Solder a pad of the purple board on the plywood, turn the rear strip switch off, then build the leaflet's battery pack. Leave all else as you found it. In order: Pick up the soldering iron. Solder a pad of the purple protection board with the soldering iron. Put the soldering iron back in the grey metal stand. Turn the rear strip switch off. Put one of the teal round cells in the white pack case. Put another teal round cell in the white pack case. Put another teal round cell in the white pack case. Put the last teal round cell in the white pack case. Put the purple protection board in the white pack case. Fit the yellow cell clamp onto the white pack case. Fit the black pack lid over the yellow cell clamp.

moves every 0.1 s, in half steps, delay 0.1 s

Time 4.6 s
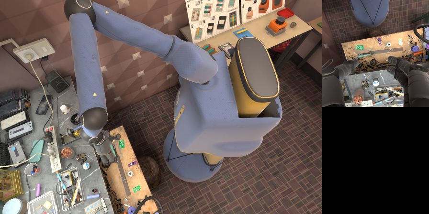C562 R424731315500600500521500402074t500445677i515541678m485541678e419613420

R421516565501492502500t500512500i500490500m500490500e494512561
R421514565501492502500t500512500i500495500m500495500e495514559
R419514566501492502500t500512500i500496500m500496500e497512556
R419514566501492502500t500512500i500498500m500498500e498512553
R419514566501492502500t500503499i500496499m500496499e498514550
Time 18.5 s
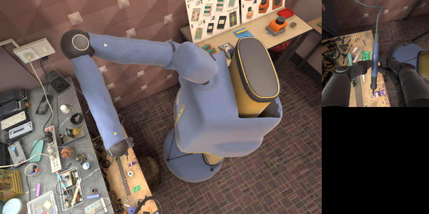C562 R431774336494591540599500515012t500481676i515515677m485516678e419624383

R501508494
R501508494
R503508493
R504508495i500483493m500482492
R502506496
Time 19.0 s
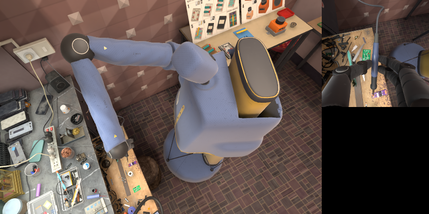C562 R431777335494591540599500515012t500481676i515515677m485516678e418626381

R501506494
R501506494
R503508493
R503506493
R501504494
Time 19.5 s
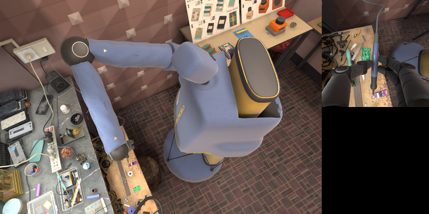C562 R431779334494591540599500515012t500481676i515515677m485515678e418628380

R502504496
hold
R502502496
hold
R502502496
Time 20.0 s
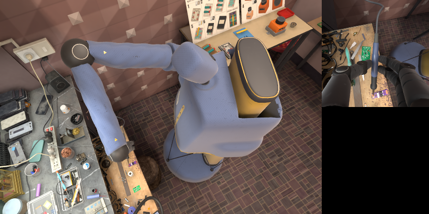C562 R431781333494591540599500515012t500481676i515515677m485515678e417630379

R503502498
R503502498
R502502499
R500502497
hold
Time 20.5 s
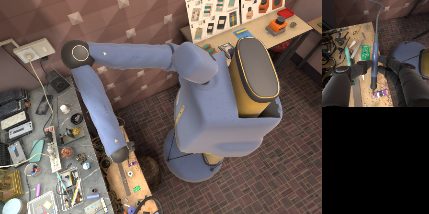C562 R431782332494591540599500515012t500481676i515515677m485515678e417631378

R503500498
R503502498
hold
R500502497
R500502497
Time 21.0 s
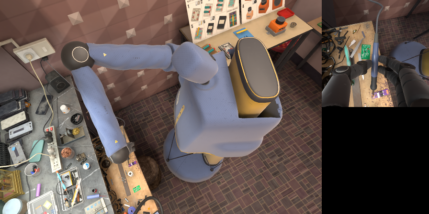C562 R432783332494591540599500515012t500481676i515515677m485515678e417631377

R503502498
R503502498
hold
R502498499
hold
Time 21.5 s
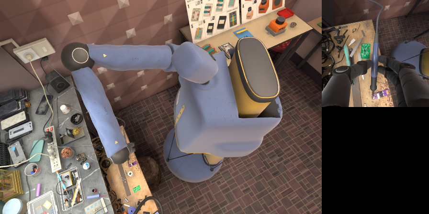C562 R432784331494592540599500515012t500481676i515515677m485515677e417632377

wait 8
Rt500520492i500482492m500483493
hold
hold
hold
hold
hold
R501496502
R500482507
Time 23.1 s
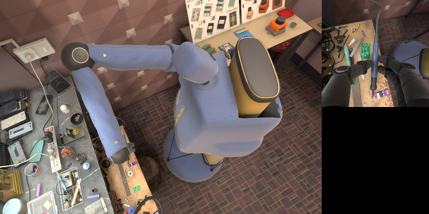C562 R432783331494592540599500515012t500481676i515515677m485515677e417632377

R497468517
R492456523500506503500
R481450525497514502500
R463438531495526503500
R449428538493538505500
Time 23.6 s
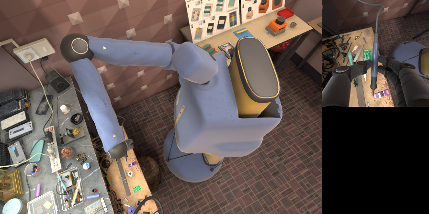C562 R429775335495592539599501511012t500481676i515515677m485515678e417626385

R444422542490544507500e499462613
R441422541489546505500e504464614
R439422542489546505500
R437426542490548507500e517462598
R436440545492550506500e526458579
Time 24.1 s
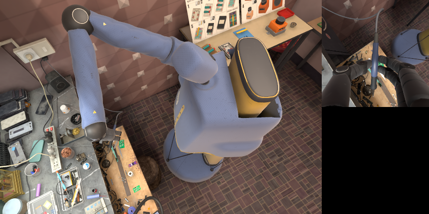C562 R415757346504595531596505473012t500481676i515515677m485515678e417617413

R435458543492550503500e516478572
R435478543494550502500
R433490544496552501500
R434498546496552498500
R436500545494552499500
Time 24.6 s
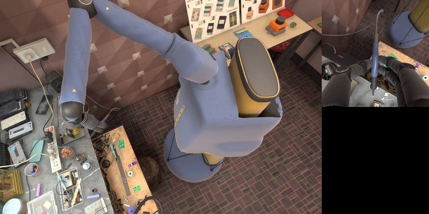C562 R398748357513597520574504433012t500481676i515515677m485515678e419614434

R441502541496548501500e486534561
R448502534498540501500e491528546
R456504514498526501500e490522517
R467506499
R483502493
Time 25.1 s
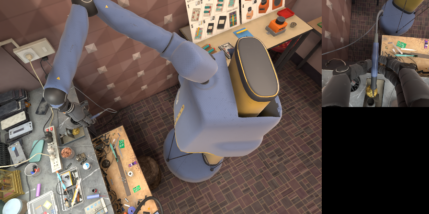C562 R383749366520597510543501410012t500481676i515515677m485515678e416622447

R495498496501500502500
hold
R502496499
hold
hold
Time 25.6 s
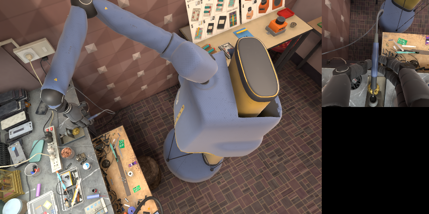C562 R380749366520597510542501409012t500481676i515515677m485515678e415622446

hold
hold
hold
R490502492502500496500
R478508486503500493500
R471510483503500493500
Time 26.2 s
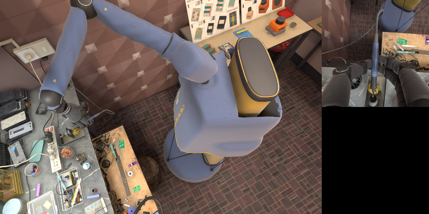C562 R379750365521597511543501410012t500481676i515515677m485515678e415623444

R471508483
R474504484
R475504486
R474504487
R474506487
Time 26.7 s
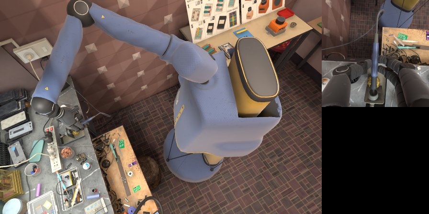C562 R371752361524596512542500409012t500481676i515515677m485515678e412626436

R474504484
R475504486
R479504488500500503500
R486506490499500506500
R487504492497500507500e498504501
